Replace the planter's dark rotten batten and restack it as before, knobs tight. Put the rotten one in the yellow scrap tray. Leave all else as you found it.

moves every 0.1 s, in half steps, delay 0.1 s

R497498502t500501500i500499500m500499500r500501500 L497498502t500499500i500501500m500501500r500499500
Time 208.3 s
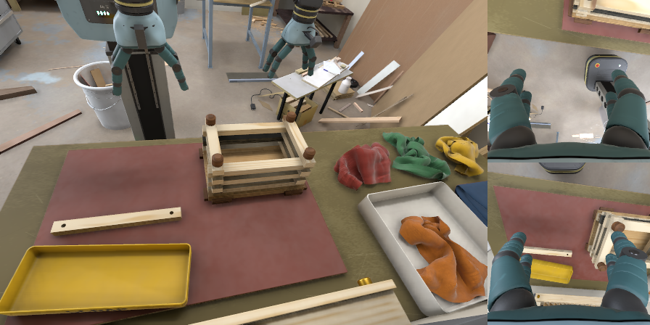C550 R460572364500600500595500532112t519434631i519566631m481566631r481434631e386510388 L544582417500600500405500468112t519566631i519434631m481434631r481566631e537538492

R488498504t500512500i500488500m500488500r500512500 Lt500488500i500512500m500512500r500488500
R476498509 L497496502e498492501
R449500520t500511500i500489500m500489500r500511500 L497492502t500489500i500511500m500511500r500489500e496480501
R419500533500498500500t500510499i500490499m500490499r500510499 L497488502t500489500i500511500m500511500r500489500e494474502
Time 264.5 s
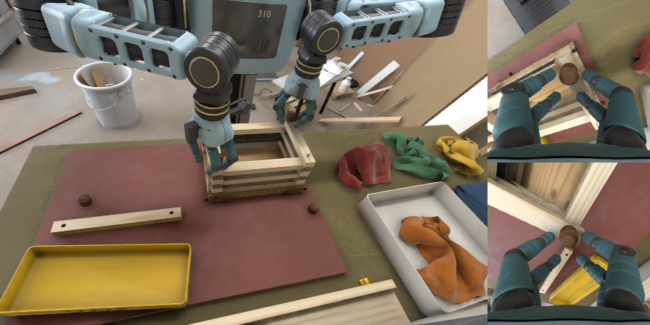C550 R493598336500600500557500418035t519474631i519525631m481521630r481479630e423546365 L544598380500600500593500463035t518526631i519475631m481479630r481521630e616533406

R494498525500638500500m500503501 L483498518498638501500
R500498525500640500500e493490504 L489500523498640501500
R505498526500640500500r500499500e497488503 L491500524500640500500
R510500524500640500500e503486501 L498500524499640498500
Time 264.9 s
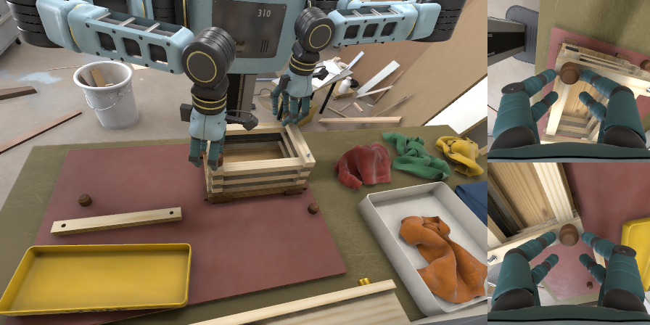C550 R492598340500600500476500403034t519475631i519525631m481524631r481476631e421545367 L541598383500600500533500406034t518525631i519475631m481476631r481524631e615535404

R513500521500640500500e508486499 L502500525500640500500
R517500518500640500500 L506500523500640500500
R521498512500640500500 L510498524500640500500
R523498507500640500500 L515498520500638500500e517516513
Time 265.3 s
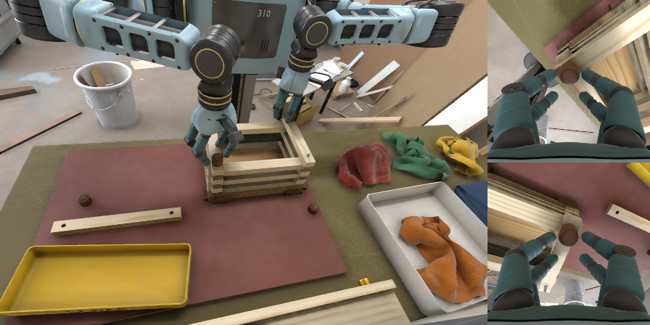C550 R495598343500600500411500455034t519475631i519525631m481524631r481476631e422542367 L542598387500600500450500413034t518525631i519475631m481476631r481524631e616538403

R524498502500640500500 L518500517500638500500e518514517
R523498499500640500500 L523500511500640500500e519516519
R521498495500640500500 L523500507500640500500e519518519
R518500490498640501500 L523500501500640500500
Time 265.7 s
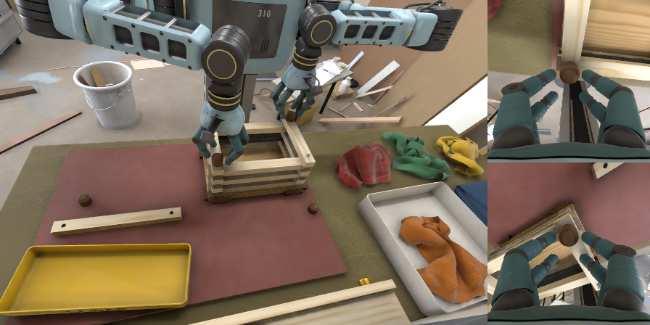C550 R499598343500600500408500538034t519475631i519525631m481524631r481476631e425540365 L545598390500600500402500481034t518525631i519475631m481476631r481524631e619541406

R514500487498638501500 L522500497500640500500
R511498482498638501500e518484498 L520500491500640500500
R508498480500640500500e516484499 L517498488500640500500
R504498480499640498500e513486500 L514498485500640500500
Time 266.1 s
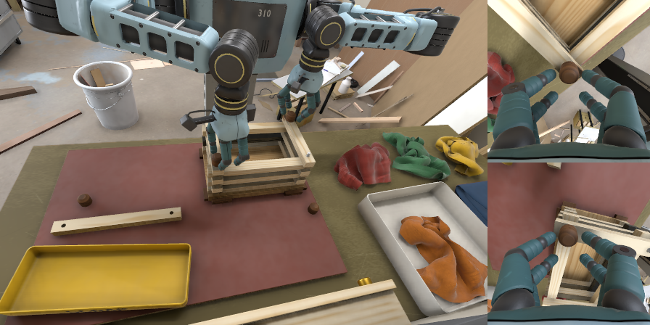C550 R502598340500600500468500595034t519475631i519525631m481524631r481476631e429538365 L549598389500600500421500562034t518525631i519475631m481476631r481524631e622545409

R497500480500640500500e509488501 L509498482498640501500
R491498480500640500500 L506500479498640501500
R487500481500640500500 L501500478497640499500e495510491
R484498484498640501500 L495500480499640498500e491504486
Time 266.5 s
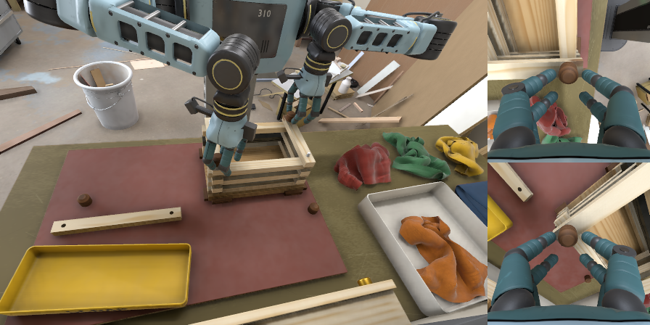C550 R501598337500600501551500586034t519475631i519525631m481524631r481476631e431536365 L551598385499600500495500600034t518525631i519475631m481476631r481524631e623548410

R479500488498638501500 L490498482499640498500
R477498495500638500500 L486498484500638500500
R478498499500632500500 L483498487500632500500
R484498501500592500500 L487500492500592500500
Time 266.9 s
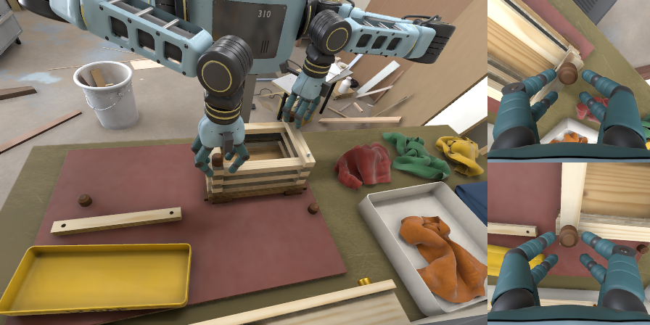C550 R498598334500600500598500519034t519475631i519525631m481524631r481476631e429533366 L549598381500600500572500570034t518525631i519475631m481476631r481524631e621549407

R492498503500546500500
R497498503500514500500
L499500503500502500500
hold
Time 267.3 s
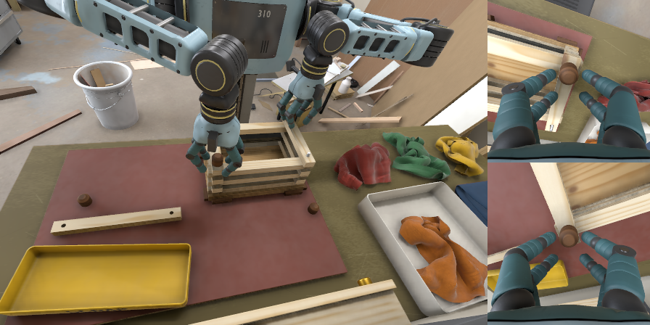C550 R497598334500600500599500488034t519475631i519525631m481524631r481476631e428532367 L548598380500600500589500545034t518525631i519475631m481476631r481524631e620550405

hold
Rt500506500i500494500m500495500r500505500 Lt500493500i500506500m500505500r500495500
Ri500489500r500510500 L501498502t500498500i500503500m500502500r500498500
Rt500506500m500495500 Lt500493498i500511497m500510498r500490498
Rt500506500i500498500m500495500r500504500 Lt500494500i500505500m500504500r500496500
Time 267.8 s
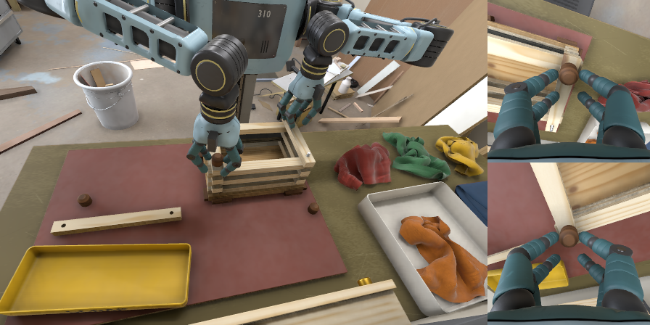C550 R497598334500600500599500488024t519480631i519520631m481521631r481481631e428532367 L548598380500600500589500545027t518521631i519479631m481478631r481521631e620550405

Rt500501499i500501499m500495500r500503500 Lt500495500i500500501m500504500
Rt500502499i500496499m500499500r500501500 Lt500502500i500499500m500503501r500498501
Rt500508497i500486496m500491497r500509497 L499500503m500503501r500497501
R501500502t500514495i500477491m500484492r500518492 Lt500493498i500511497m500507498r500492498
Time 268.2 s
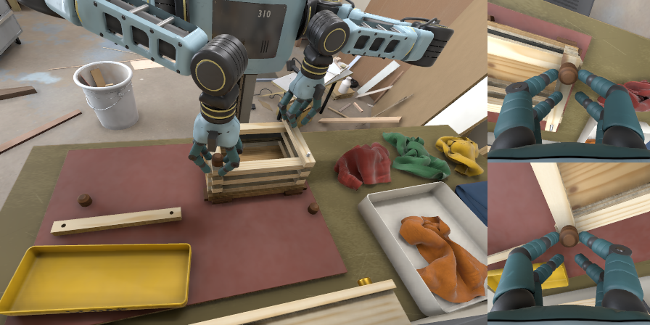C550 R497598334500600500599500488024t519481631i519520631m481517631r481485631e428532367 L548598380500600500589500545025t518520631i519479632m481484631r481517631e620550405

Rt500518493i500472488m500478489r500522489 Lt500485495i500521492m500515493r500485493
Rm500484492 Lt500481493i500526489m500520489r500480489
R501498502500494500500r500512494 L501498502498496501500m500516491r500484491
R504498501500470500500 L504498505500470500500i500525489m500511495r500489495
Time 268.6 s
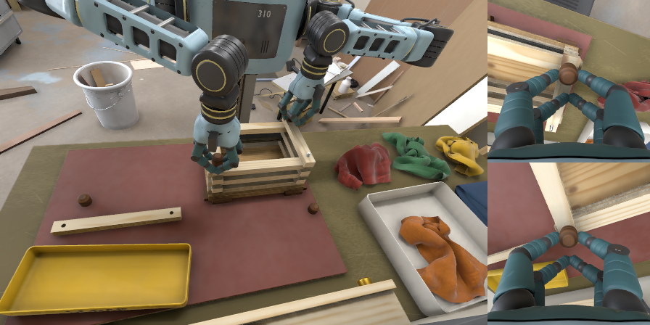C550 R497598334500600500599500488020t519482631i519518631m481507627r481496627e428532367 L548598381500600500589500545020t518517630i519481631m481494626r481506626e620550405

R509498501500438500500e509502495 L509498508500436500500t501484494e506490513
R516498503499402498500e513504494 L511498513500400500500
R520498508499378498500 L512498517500378500500
R519498513500364500500 L510498522500366500500
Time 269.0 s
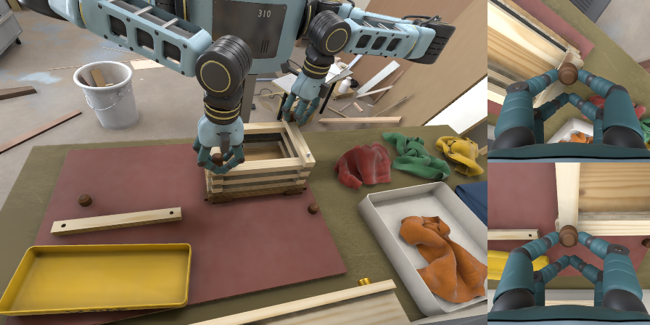C550 R499598334500600500596500529020t519482631i519518631m481507627r481496627e429533366 L550598382500600500564500577020t519517630i519481631m481494627r481506627e621549407

R518500517500360500500 L506498523500362500500
R513500521500360500500 L502498525500360500500e506488511
R510498524500360500500 L498498524500360500500e503484508
R505498526500360500500 L493498523500358500500
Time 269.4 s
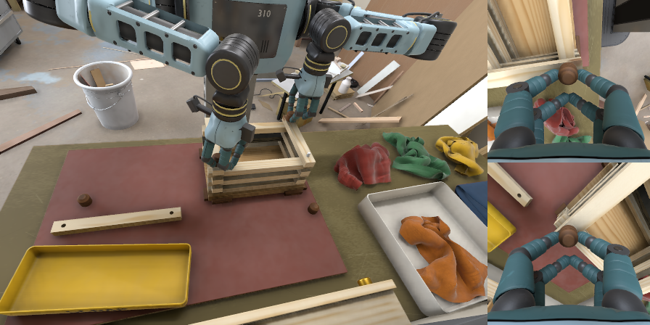C550 R501598337500600500541500591020t519482631i519518631m481507627r481496627e431535365 L551598386500600500485500599020t519517630i519481631m481494627r481506627e623548409

R501498527500360500500 L489498523500358500500
R496498525500360500500 L483498518500360500500
R491500524500360500500e486510503 L480498515500360500500e487480486
R486500522500360500500e482508504 L478498510500360500500
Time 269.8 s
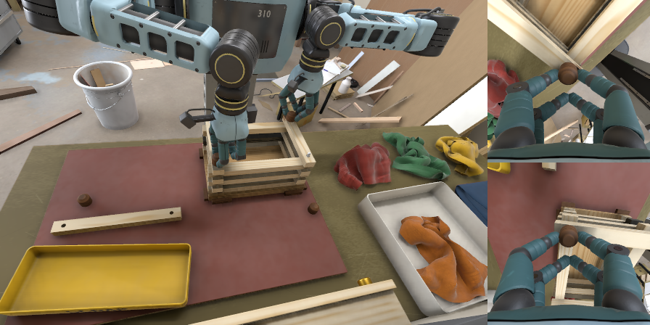C550 R502598341500600500458500591020t519482631i519518631m481507627r481496627e429538365 L549598389500600500415500553020t519517630i519481631m481494627r481506627e622545409

R483498518500360500500 L477498506498360501500
R479498513500360500500 L477498501498360501500
R478498510500360500500 L478498497498360501500
R477498506500362500500 L480498492501358502500e480482486
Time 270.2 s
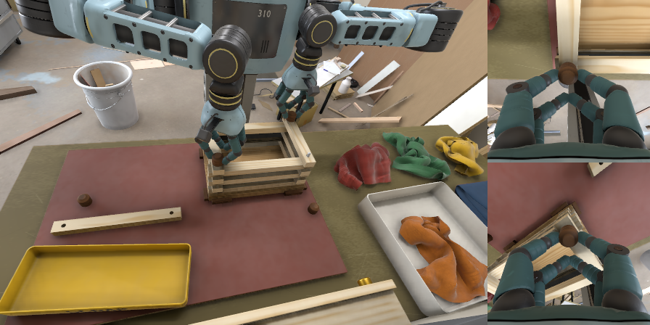C550 R499598343500600500404500527020t519482631i519518631m481507627r481496627e426540366 L545598389500600500404500470020t519517630i519481631m481494627r481506627e619542406

R475498502500360500500 L482498489501358502500e484478489
R477498495501360502500 L487498486500358500500
R478498493501360502500 L490498482500360500500
R481498487500360500500e492506503 L494498481500360500500
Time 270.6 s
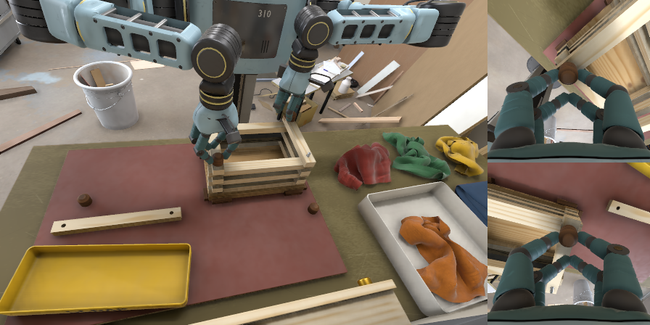C550 R495598343500600500417500445020t519482631i519518631m481507627r481496627e422543366 L542598386500600500461500408020t519517630i519481631m481494627r481506627e616538404

R484500484500360500500 L498496482500360500500i501525489
R489500480500360500500 L502498482500360500500i501525489
R493498479500360500500 L507498483499360498500i501525489e497482505
R497498480500360500500 L512498485499360498500t499483493i502524489e504480511
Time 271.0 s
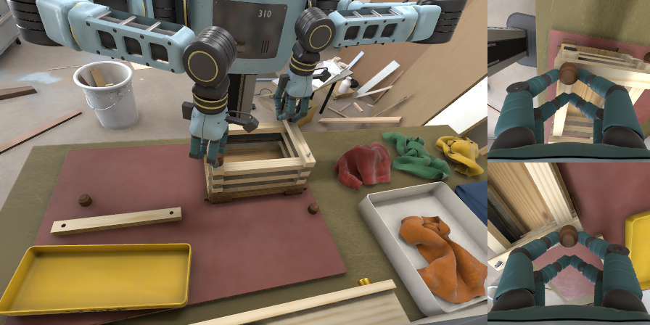C550 R493598340500600500487500401020t519482631i519518631m481507627r481496627e421544367 L542598382499600500544501410019t519517631i519482631m481494627r481506627e615536403

R502498480498360501500 L515496489499360498500i502524489
R509500482498360501500 L519496494500358500500i502524489
R512498485500368500500 L518496498500366500500i502525489
R510498492500408500500 L513498502500408500500i502525489
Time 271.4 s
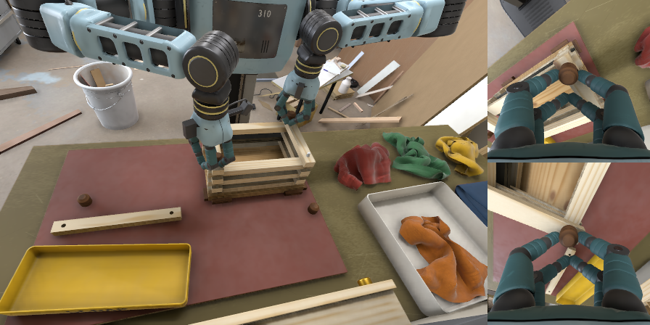C550 R494598336500600500567500425020t519482631i519518631m481507627r481496627e423546366 L545598380500600500597500474020t518517631i519481631m481494627r481506627e616533406

R505500496500452500500 L505498503500454500500i502525489
Li502525489
L499498503i502525489
Li502525489
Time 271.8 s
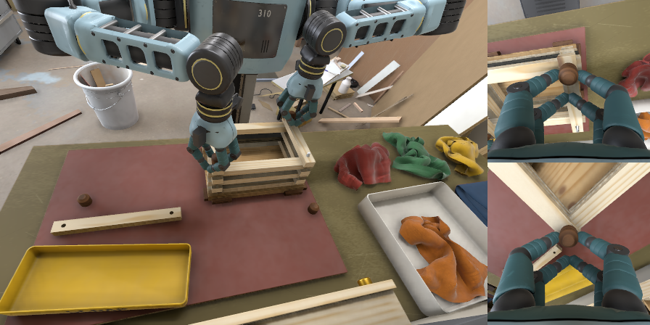C550 R495598335500600501586501449020t519482631i519518631m481507627r481496627e424547365 L546598380500600500600500505020t518517631i519481631m481494627r481506627e617532407

Rt500513496i501480492m500491496r500509496 Lt501487496i501519493m500508496r500492496
R499498503t500504499i500493498m500497499r500503499 Lt500496499i500507498m500503499r500497499
R499498503499502498500t500499500i500501500m500501500r500499500 Lt500501500i500499500m500499500r500501500
Rt500497500i500503500m500503500r500497500 L499498503500502500500t500503500i500497500m500497500r500503500
R499500503500508500500t500495500i500505500m500505500r500495500 L497498503500508500500t500505500i500495500m500495500r500505500
R495500504500534500500t500493500i500506499m500511502r500486502e497490503 L494498502500532500500t500507500i500493500m500488502r500512502
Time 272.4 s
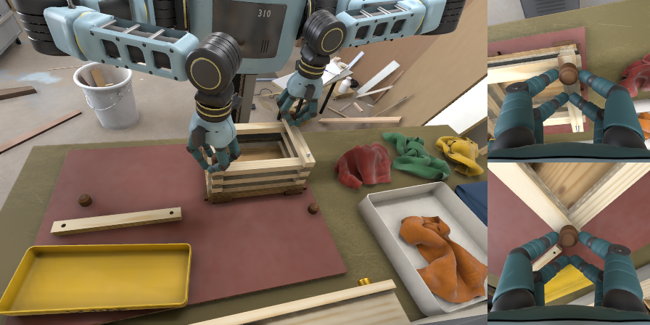C550 R495598335500600500586500448025t519479631i519521632m481509627r481494627e424547365 L546598380500600500600500504025t518520631i519479631m481492627r481508627e617532407

R490500508500564500500t500496500m500512503r500485503 L488500502500564500500i500496500m500486503r500513503e492500490
R487498513498598501500t500499500i500502500m500511503r500487503 L483500506500598500500t501502500i500499500m500488503r500512503
R487498519500622500500m500507502r500491502 L480498509498622501500m500492502r500508502
R489500525500634500500m500504501 L482498515498634501500m500495501r500505501
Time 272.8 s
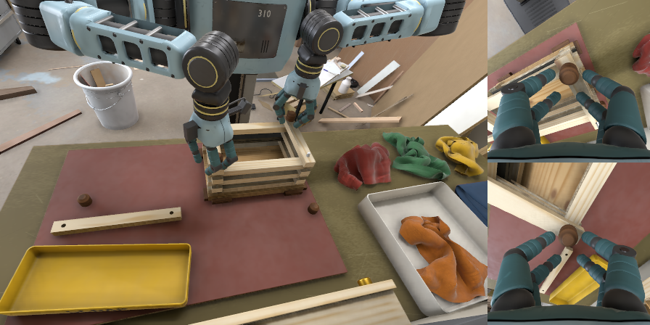C550 R493598336500600500557500418035t519475631i519525631m481521630r481480630e423545366 L544598380500600500593500463035t518526631i519474631m481479630r481520630e616533406

R494500525500638500500 L483500518500640500500t500499500
R500498525500640500500 L486500522499640498500e496510489
R506498523500640500500 L491500524500640500500
R510498522500640500500m500501500 L498500524500640500500
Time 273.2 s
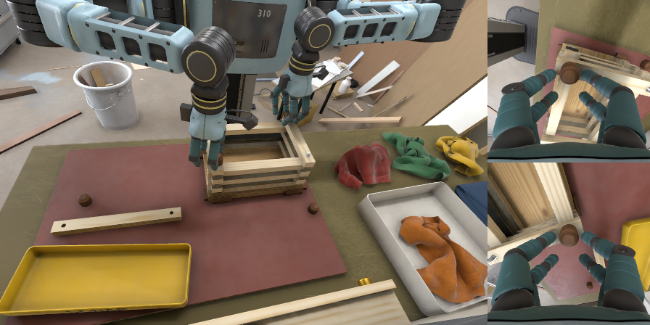C550 R492598340500600500476500403034t519475631i519525632m481523631r481476631e421545367 L541598383500600500533500406033t519525631i519475631m481476631r481524631e615535403

R513498521500640500500e510484499 L502500525500640500500
R518498517500640500500 L508500523500640500500
R522500514500640500500 L512498523500640500500
R522500509500640500500 L515498520500638500500e517516513
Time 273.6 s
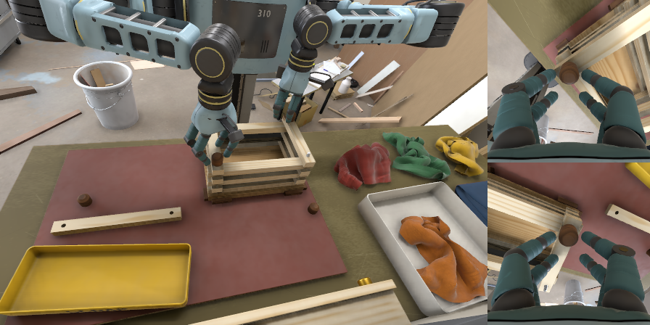C550 R495598343500600500411500455034t519475631i519525632m481524631r481476631e422542367 L542598387500600500450500413033t519525631i519475631m481476631r481524631e616538403

R523500505500640500500 L518500517500638500500e518512517
R523498499500640500500 L521500512500640500500
R521498493500640500500 L522500507500640500500
R520498489500640500500e521486495 L522500501500640500500
